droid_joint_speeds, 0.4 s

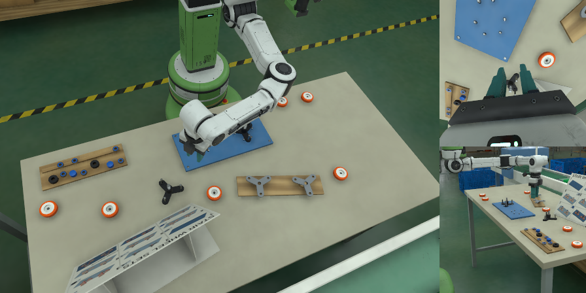R joints -1 89 84 74 -88 -96 -18, 775 -346 131, -1 1 -100, 81 58 -1, 31. Torso joints 343. Base. Camera 1261 -539 1041, -45 27 -85, 39 92 8

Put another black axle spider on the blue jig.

[0.71, 0.01, 0.05, -1.18, 0.04, 0.10, 1.01, 0.66, 0.000, 0.000, 0.000, 0.000]
